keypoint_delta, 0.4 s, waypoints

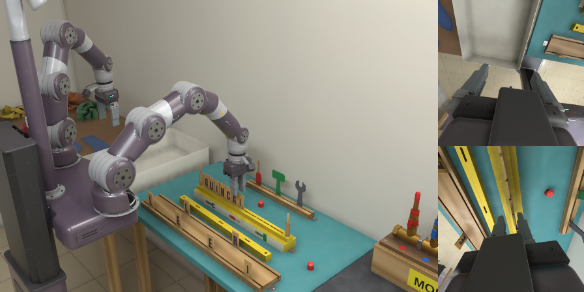R 46 894 1535, 1 100 1, 77 -1 64, 28. L -451 710 1792, 0 100 0, 64 0 -77, 94. Base. Camera 1860, -1 42 91, 100 2 0

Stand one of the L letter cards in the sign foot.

R343507539490497491490502491 L499500500 B500500500
